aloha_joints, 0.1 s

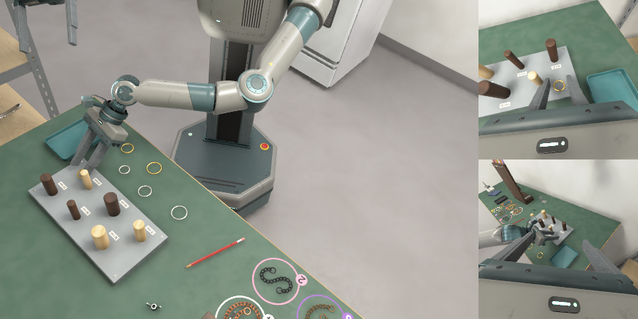R joints -7 69 47 134 -95 80 36, 491 -462 301, 77 25 -58, 8 -95 -30, 128. L joints 71 -17 -81 64 -142 63 45, 680 -355 48, 52 -43 -74, -64 -77 0, 43. Torso joints 689. Camera 1278 70 923, -64 0 -77, -13 99 11
[1.236, -0.297, -1.415, 1.124, -2.473, 1.093, 0.787, 0.34, -0.121, 1.208, 0.820, 2.332, -1.650, 1.402, 0.636, 1.00, 0.689]

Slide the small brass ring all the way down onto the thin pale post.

[1.221, -0.301, -1.426, 1.103, -2.482, 1.069, 0.786, 0.34, -0.121, 1.208, 0.820, 2.333, -1.649, 1.402, 0.636, 1.00, 0.689]
